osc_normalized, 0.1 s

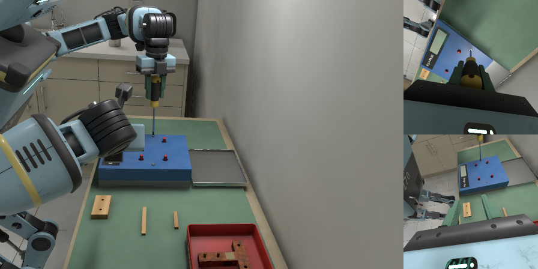R 414 -264 1040, 1 82 -57, 100 0 2, 48. L 498 93 1029, 0 0 -100, 93 37 0, 33. Base. Camera 468 -926 1393, 17 88 -43, 99 -14 9

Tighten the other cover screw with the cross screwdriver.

[0.000, 0.000, 0.000, 0.000, 0.000, 0.000, 0.12, 0.000, 0.000, 0.000, 0.003, 0.000, -0.345, 1.00, 0.000, 0.000, 0.000]
